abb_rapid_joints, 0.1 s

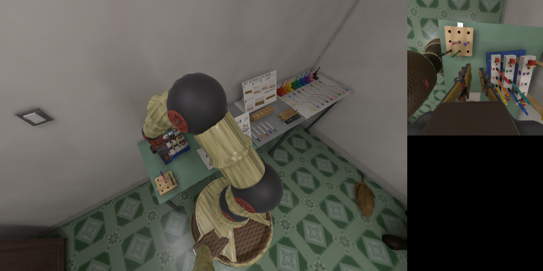R joints -17 0 37 107 -1 35 -74, 464 129 207, 1 -1 -100, 100 2 1, 20. Torso joints 249. Camera 35 152 969, 47 -33 -82, -58 -82 0
MoveAbsJ [-16.7,0.0,37.3,106.7,-0.8,35.2,-73.8], vmax, fine, tool0;
g_MoveTo 19.7;
Set_torso [248.8];

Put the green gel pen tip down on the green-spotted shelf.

MoveAbsJ [-21.1,-2.2,39.5,110.7,0.1,31.5,-69.4], vmax, fine, tool0;
